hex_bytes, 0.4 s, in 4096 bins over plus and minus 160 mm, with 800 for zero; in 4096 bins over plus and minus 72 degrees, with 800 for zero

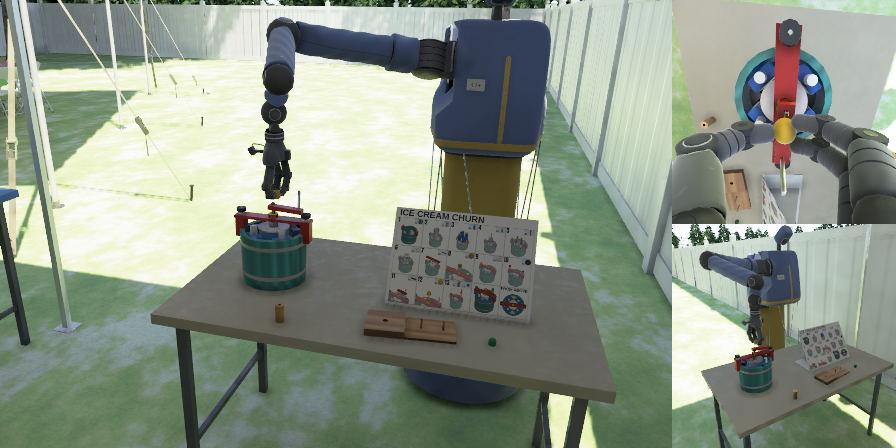R -181 535 1692, 0 100 4, 28 -4 96, 16, tips 0 -21 158, 15 18 160, -15 17 160. Base. Camera 822, 0 35 94, 100 -1 0

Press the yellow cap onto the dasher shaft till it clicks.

864816859800800800FDC800800800800800800800800800800800800
